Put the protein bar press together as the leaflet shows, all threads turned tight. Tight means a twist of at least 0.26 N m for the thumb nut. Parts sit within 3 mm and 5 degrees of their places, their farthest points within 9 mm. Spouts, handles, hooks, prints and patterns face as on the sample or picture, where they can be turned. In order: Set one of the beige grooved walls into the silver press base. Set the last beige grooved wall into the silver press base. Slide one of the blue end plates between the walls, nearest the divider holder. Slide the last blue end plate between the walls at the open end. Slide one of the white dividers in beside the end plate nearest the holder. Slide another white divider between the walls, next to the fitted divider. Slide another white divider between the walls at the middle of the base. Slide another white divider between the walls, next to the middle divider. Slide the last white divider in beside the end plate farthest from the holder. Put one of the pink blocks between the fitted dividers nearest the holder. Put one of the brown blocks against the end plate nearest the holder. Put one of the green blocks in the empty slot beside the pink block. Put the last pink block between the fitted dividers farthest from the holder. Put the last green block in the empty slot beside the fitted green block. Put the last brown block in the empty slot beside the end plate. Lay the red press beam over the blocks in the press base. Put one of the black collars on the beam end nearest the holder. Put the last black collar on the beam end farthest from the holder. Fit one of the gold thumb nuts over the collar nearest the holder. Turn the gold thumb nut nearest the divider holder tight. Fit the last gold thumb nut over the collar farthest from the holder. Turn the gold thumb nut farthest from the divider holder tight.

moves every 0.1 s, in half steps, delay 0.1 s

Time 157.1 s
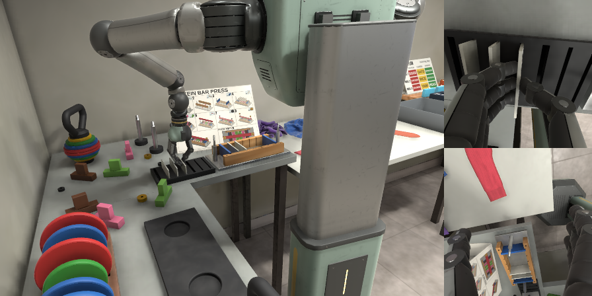C523 R609571563500600500528500404126t500425645i523574647m500574647r477574647e670473529 L456621512493600497591508541000t500508644i523493646m500493646r477493646e423505468

L527434510500500502500
Re493500503 L542424518e515462535
L557422526498500502500
L564426530
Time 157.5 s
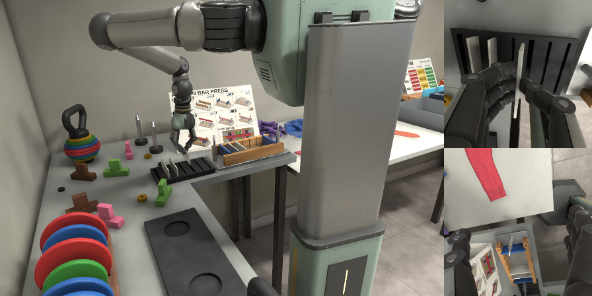C523 R609571562500600500528500404126t500425645i523574647m500574647r477574647e670473529 L461609515492600497591508541000t500508644i523493646m500493646r477493646e424499470

L570430532498500502500
L574436535e551446570
L578442535e566430574
L582454536500500502500e572438573
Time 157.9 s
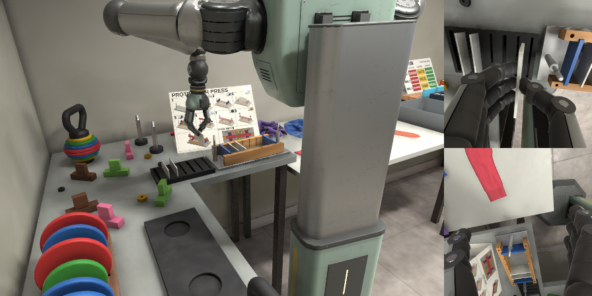C523 R609571563500600500528500404126t500425645i523574647m500574647r477574647e670473529 L476593523491600496591510541000t500508644i523493646m500493646r477493646e432490483

L587466539498500502500e578464574
L591486541498500502500
L591506541
L589522539500500502500
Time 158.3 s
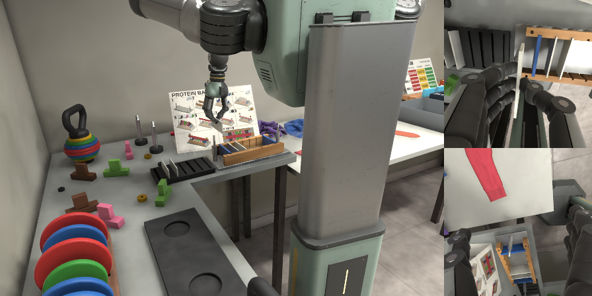C523 R610571563500600500528500404126t500425645i523574647m500574647r477574647e670473529 L495586532489599495591512541000t500508644i523493646m500493646r477493646e448481499

L585532539
L584540536500498500500
L578546533500498500500
L565554528
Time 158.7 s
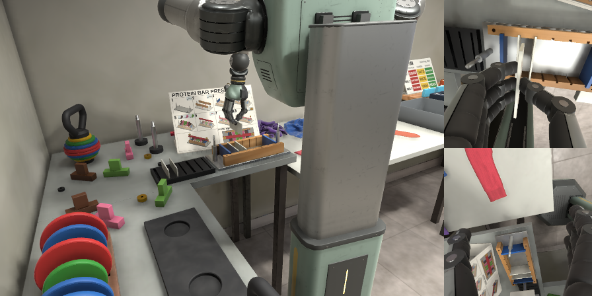C523 R610571563500600500528500404126t500425645i523574647m500574647r477574647e670473529 L514593541488599494590513541000t500508644i523493646m500493646r477493646e466487512

L546556519
L523548509502502500500
L504530503
L496514497500500500500
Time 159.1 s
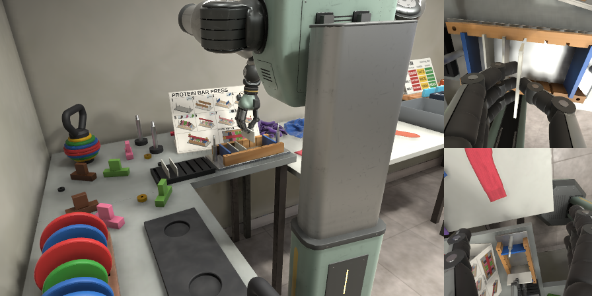C523 R610571563500600500528500404126t500425645i523574647m500574647r477574647e670473529 L525605546487599494590514541000t500508644i523493646m500493646r477493646e479496518

hold
hold
L500496498502500500500
hold
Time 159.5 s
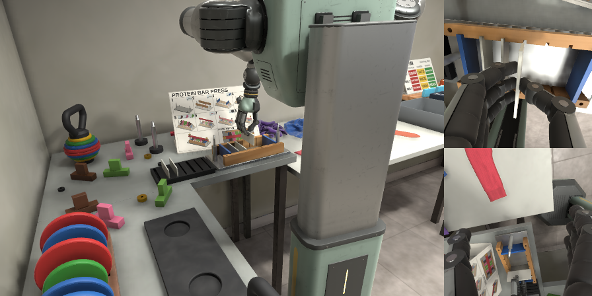C523 R609571563500600500528500404126t500425645i523574647m500574647r477574647e670473529 L525607546487599494590514541000t500508644i523493646m500493646r477493646e479497519

hold
hold
hold
L497498495
hold
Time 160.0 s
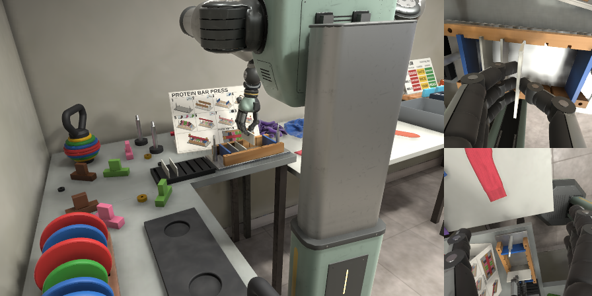C523 R610571563500600500528500404126t500425645i523574647m500574647r477574647e670473529 L525607546487599494590514541000t500508644i523493646m500493646r477493646e479497519

hold
hold
L496504497501500496500
L496508499503500492500
L494510499505500491500e481504493
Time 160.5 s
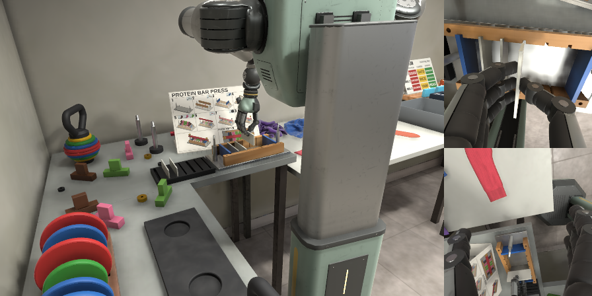C523 R610571563500600500528500404126t500425645i523574647m500574647r477574647e670473529 L525607546489599495590512541000t500508644i523493646m500493646r477493646e478497518

L496508497505500491500
L496508497
L498510498
L500510498t500473483i500518491
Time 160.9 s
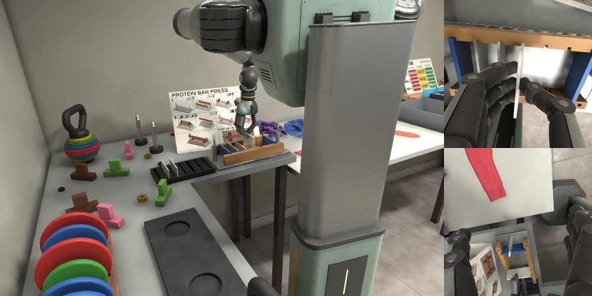C523 R609571563500600500528500404126t500425645i523574647m500574647r477574647e670473529 L524610546494600498591507541000t500508644i523493646m500493646r477493646e474498517

L500508498
L498504498
hold
hold
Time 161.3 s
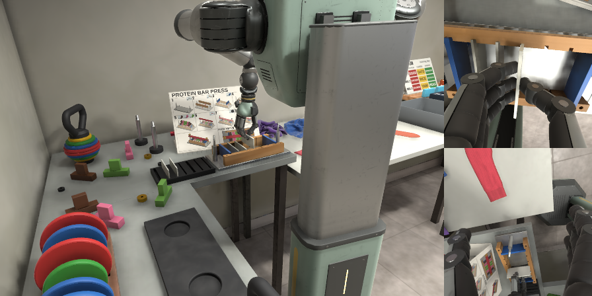C523 R610571563500600500528500404126t500425645i523574647m500574647r477574647e670473529 L524611546494600498591507541000t500508644i523493646m500493646r477493646e474499517

hold
L500510498
L500522498500500502500
L500532498499500504500
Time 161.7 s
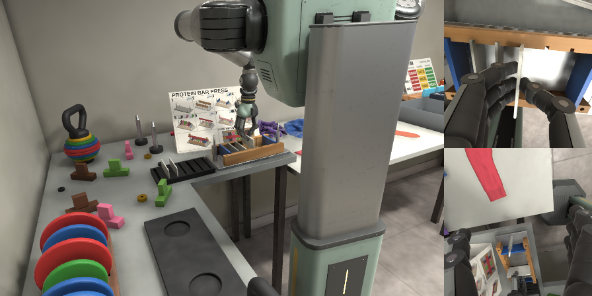C523 R610571563500600500528500404126t500425645i523574647m500574647r477574647e670473529 L524613546493600497591507541000t500508644i523493646m500493646r477493646e475500517

L500538498499500506500
L498532498
L498520498
hold
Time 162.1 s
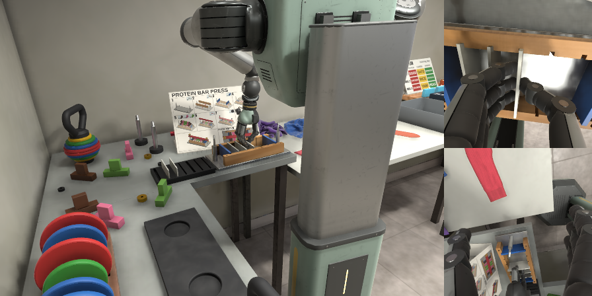C523 R610571563500600500528500404126t500425645i523574647m500574647r477574647e670473529 L524620546490599496591510541000t500508644i523493646m500493646r477493646e479505519

Lt500479488i500513494m500512495r500513494
Lt500492496i500505498m500504498r500505498
Lt500501500i500499500m500499500r500499500
L498502498
Li500499500m500499500r500499500
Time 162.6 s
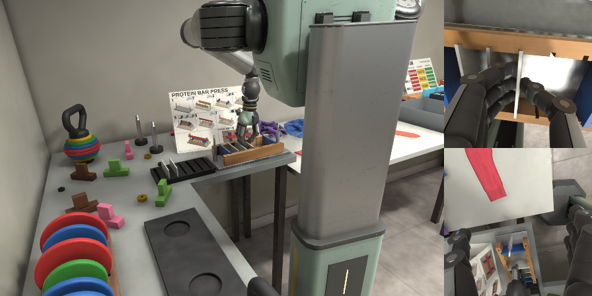C523 R610571563500600500528500404126t500425645i523574647m500574647r477574647e670473529 L524621546490599497591510541000t500510644i523492647m500492646r477492646e479505519

Lt500501500
Lt500503500i500497500m500497500r500497500
Lt500505500i500496500m500496500r500496500
L499498496
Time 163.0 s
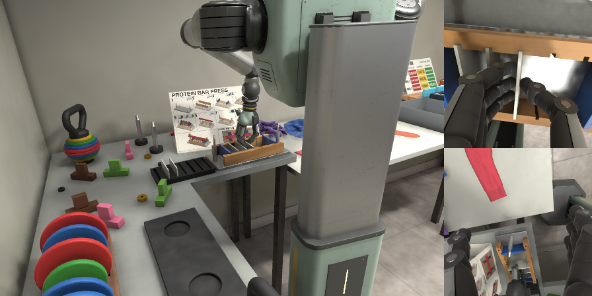C523 R610571563500600500528500404126t500425645i523574647m500574647r477574647e670473529 L524621546490599497591510541003t500511644i523490647m500490646r477490647e479506519

Li500497500m500497500r500497500
hold
hold
hold
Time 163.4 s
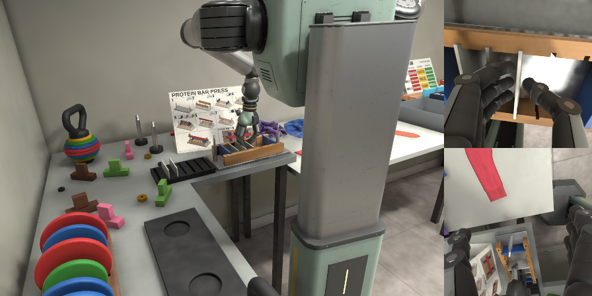C523 R610571563500600500528500404126t500425645i523574647m500574647r477574647e670473529 L524621546490599497591510541011t500515644i523487647m500487646r477487646e479506519

hold
L498488498
L495472495r500499500
L481454489
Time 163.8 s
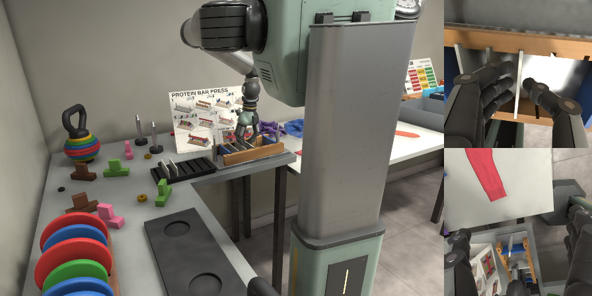C523 R610571563500600500528500404126t500425645i523574647m500574647r477574647e670473529 L524620546490599497591510541011t500515644i523486647m500486646r477486646e479505519

L464440481t500500501
L445434472t500501501
L428436465500500498500
L421442462
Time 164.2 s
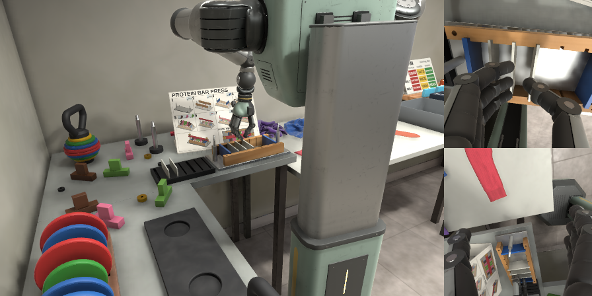C523 R610571563500600500528500404126t500425645i523574647m500574647r477574647e670473529 L517608543490599497591510541012t500516645i523486647m500486646r477486646e469497515

L417448460
L413454457e425460445
L414464455500500498500e426466437
L412476455500502498500
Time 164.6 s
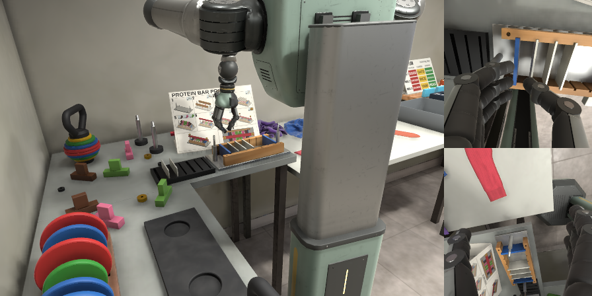C523 R609571563500600500528500404126t500425645i523574647m500574647r477574647e670473529 L500597535491600497591509541012t500516645i523486647m500486646r477486646e451487504

L408490452
L408506452
L408518452500500498500
L412528455
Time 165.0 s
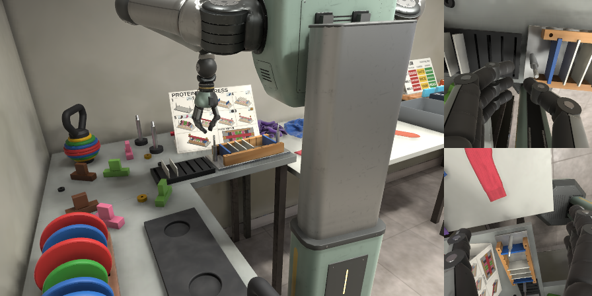C523 R609571563500600500528500404126t500425645i523574647m500574647r477574647e670473529 L480595525493600498591508541012t500516645i523486647m500486646r477486646e435485487

L414534455e445540419
L417538456e453548420
L417542456500498500500e459546417
L425540459
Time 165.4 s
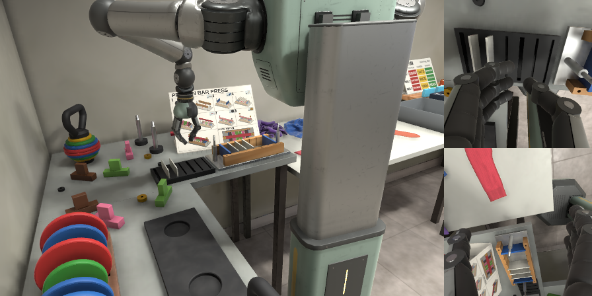C523 R609571563500600500528500404126t500425645i523574647m500574647r477574647e670472529 L461602515494600498591507540012t500516645i523486647m500486646r477486646e423493469

L438536467
L464532481e488526468
L487526492502500500500e496524485
L499514496e501516496
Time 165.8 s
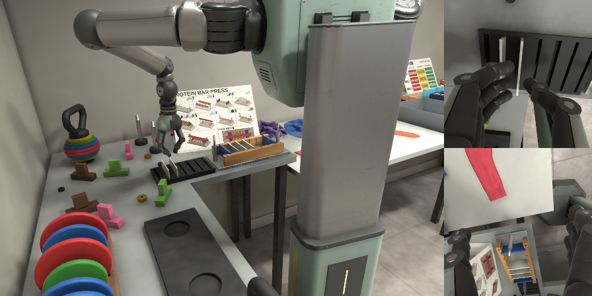C523 R609571562500600500528500404126t500425645i523574647m500574647r477574647e670473529 L448610508494600497591506541012t500516645i523486647m500486646r477486646e419500456

Le501502504
L502498498500500500500
hold
L500500500
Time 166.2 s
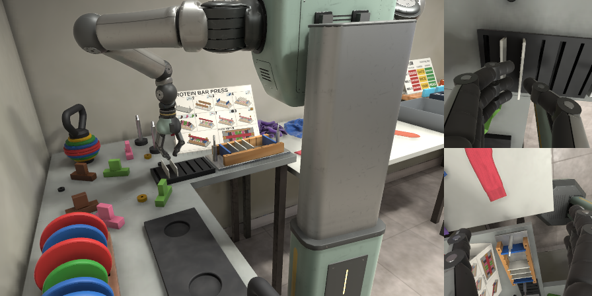C523 R609571563500600500528500404126t500425645i523574647m500574647r477574647e670472529 L448612507494600498591506541012t500516645i523486647m500486646r477486646e419501455

L502510502
L504524503500500502500
L506532503
L504534503
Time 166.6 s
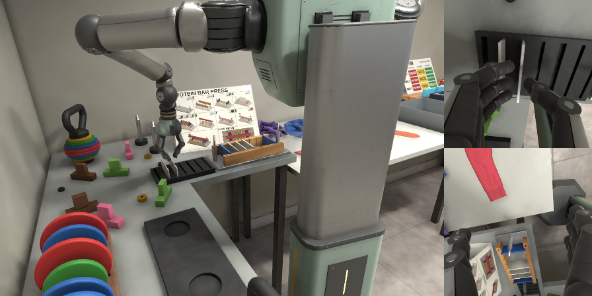C523 R609571562500600500528500404126t500425645i523574647m500574647r477574647e670472529 L448615508494600498591506541012t500516645i523486647m500486646r477486646e419503457

L502532500
L501526496
L501512496500500500500
L500502498
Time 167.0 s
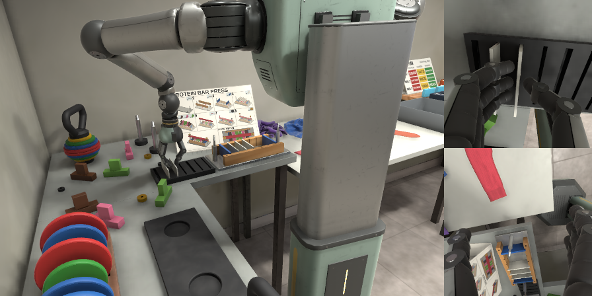C523 R609571563500600500528500404126t500425645i523574647m500574647r477574647e670472529 L448622509494600497591507541012t500516645i523486647m500486646r477486646e420506460

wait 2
Lt500498500i500502500m500501500r500501500
Lt500495500i500505500m500504500r500505500
Lt500495500
Lt500495500i500505500m500504500r500505500
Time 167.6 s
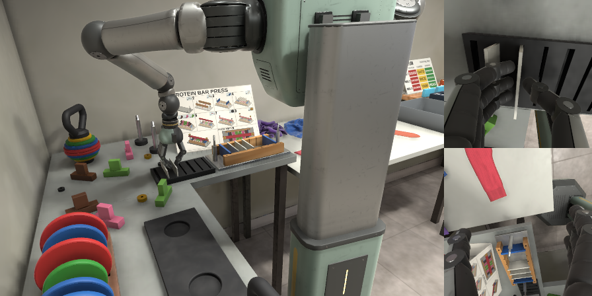C523 R609571563500600500528500404126t500425645i523574647m500574647r477574647e670472529 L448623509494600497591507541010t500515645i523488647m500487646r477487646e420506461

Lt500495500i500505500m500504500r500505500
Lt500495500i500505500m500504500r500505500
Lt500500499i500501500m500504500r500501500
Lt500497499i500502499m500501500r500501499
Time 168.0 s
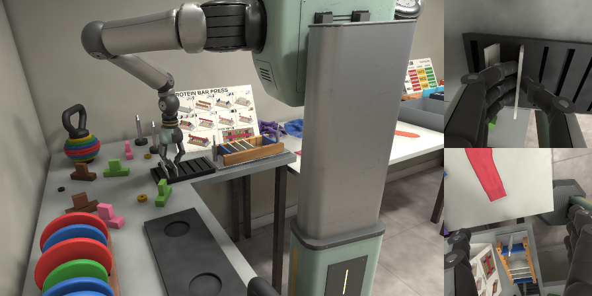C523 R609571563500600500528500404126t500425645i523574647m500574647r477574647e670472529 L448623509494600497591507541002t500511646i523492647m500491647r477492647e420506461

Lt500486493i500508496m500505497r500507497
Lt500474486i500514494m500511495r500513494
Lt500468479i500518491m500516492r500518491
hold
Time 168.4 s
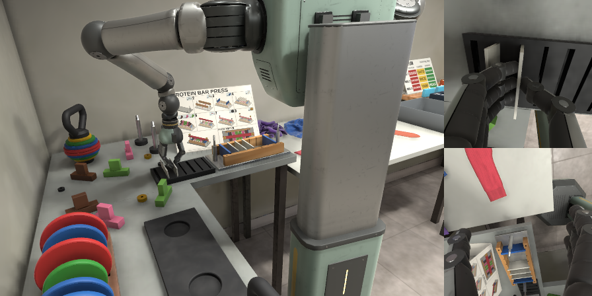C523 R609571563500600500528500404126t500425645i523574647m500574647r477574647e670472529 L448623508494600497591507541000t500509645i523493647m500493646r477492647e420506461

Lt500470480i500518491
Lm500516492
Lt500471481
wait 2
L504498499
hold
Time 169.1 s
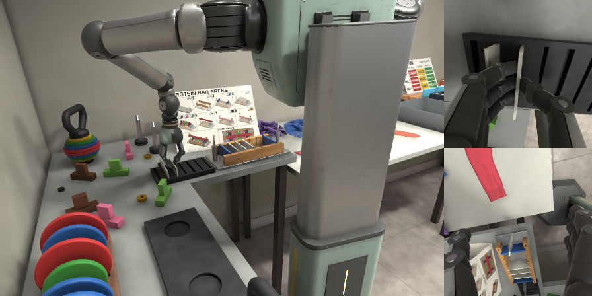C523 R609571563500600500528500404126t500425645i523574647m500574647r477574647e670472529 L448623508494600497591507541000t500508644i523493647m500493646r477493646e420506461

hold
hold
L502486498
L506472501
L521454507
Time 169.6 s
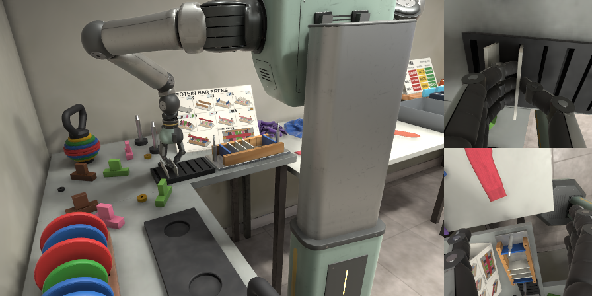C523 R609571563500600500528500404126t500425645i523574647m500574647r477574647e670472529 L449622508494600497591507541000t500508644i523493647m500493646r477493646e420506461

L542440516500500502500
L559432525
L570428530498500502500
L574430531e531466567
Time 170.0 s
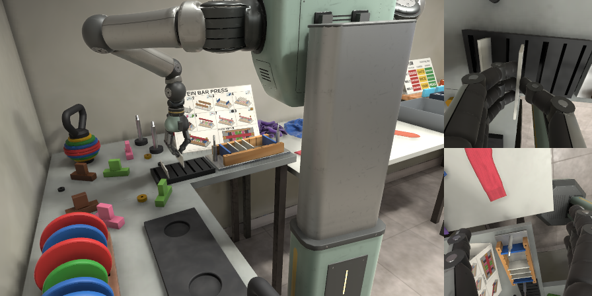C523 R609571562500600500528500404126t500425645i523574647m500574647r477574647e670472529 L456610512493600497591508541000t500508644i523493647m500493646r477493646e422501465

L576432531498500502500e534460570
L578436532e546448575
L582442534e556436577
L584450536500498502500e566440578
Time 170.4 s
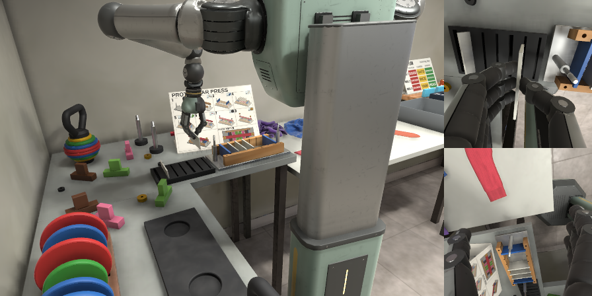C523 R609571563500600500528500404126t500425645i523574647m500574647r477574647e670473529 L473596520492600496591509541000t500508644i523493647m500493646r477493646e429492479

L586458537e574452575
L591470539498500502500e584458577
L593486542e588474573
L593500544
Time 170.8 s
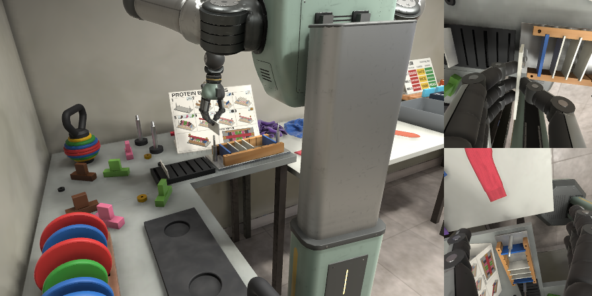C523 R609571563500600500528500404126t500425645i523574647m500574647r477574647e670473529 L492587529490599496590511542000t500508644i523493647m500493646r477493646e445480496

L593512544500500502500
L587524539
L589530541
L585538541500500500500
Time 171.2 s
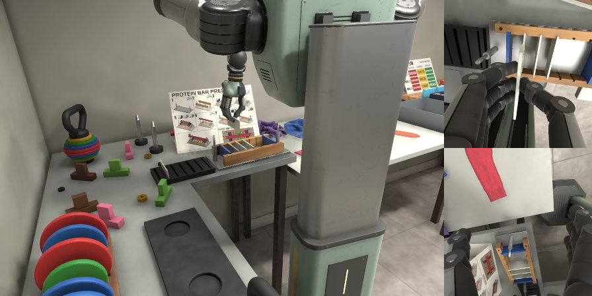C523 R610571563500600500528500404126t500425645i523574647m500574647r477574647e670473529 L512589539488599495590513542000t500508644i523493647m500493646r477493646e464482510

L581546538500500502500
L568554532
L551554524
L527544512
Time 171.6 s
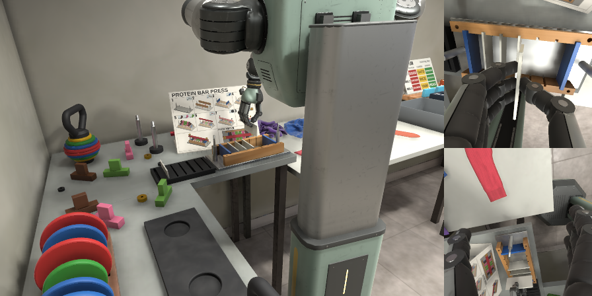C523 R610571563500600500528500404126t500425645i523574647m500574647r477574647e670473529 L529599548487599494590514542000t500508644i523493647m500493646r477493646e483491519

L506530501t500471482i500519491
L496514497
hold
hold
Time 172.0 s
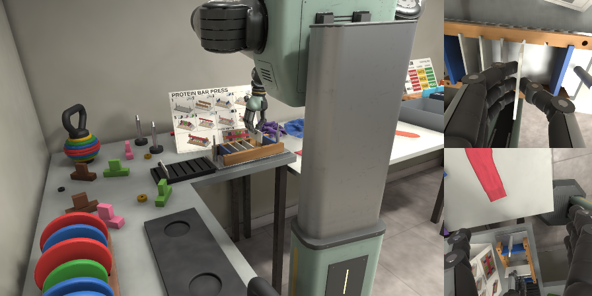C523 R609571563500600500528500404126t500425645i523574647m500574647r477574647e670473529 L533607550487599494590514542000t500508644i523493647m500493646r477493646e488496521

hold
hold
hold
L497498495
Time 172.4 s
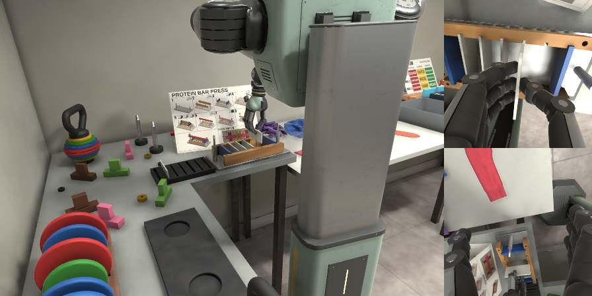C523 R610571563500600500528500404126t500425645i523574647m500574647r477574647e670473529 L533607550487599494590514542000t500508644i523493647m500493646r477493646e488496521

hold
L497498495
hold
L498498498
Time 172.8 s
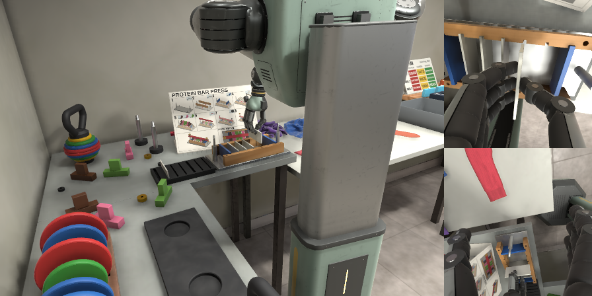C523 R609571563500600500528500404126t500425645i523574647m500574647r477574647e670473529 L533607550488599495590514541000t500508644i523493647m500493646r477493646e488496521

hold
L498502498
L496506499503500494500
L496510499505500491500
L496510499505500491500
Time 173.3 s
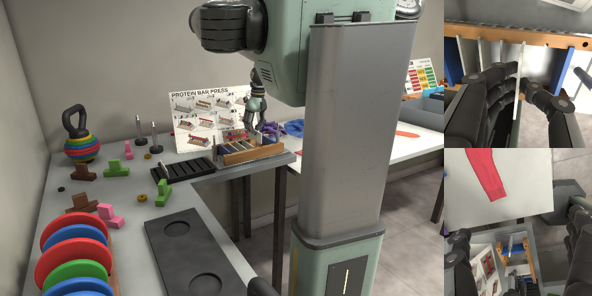C523 R610571563500600500528500404126t500425645i523574647m500574647r477574647e670473529 L533608550490599496590511542000t500508644i523493647m500493646r477493646e486497521

L496510499505500493500
L498508498
L498508498
L500510498
